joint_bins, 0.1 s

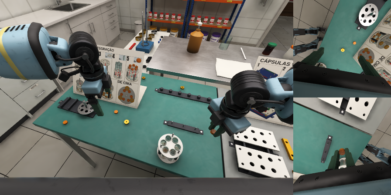R joints 107 60 -101 130 -93 83 -36, 348 -248 140, 0 0 -100, -96 -29 0, 19. L joints 114 39 -100 107 -83 84 -24, 445 165 196, 1 -1 -100, 100 -1 1, 110. Torso joints 498. Base. Head 0 47. Camera 120 0 562, 68 0 -73, 0 -100 0

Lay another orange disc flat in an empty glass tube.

128 113 129 133 127 129 150 0 129 128 128 129 128 128 128 255 127 128 128 128 128 128
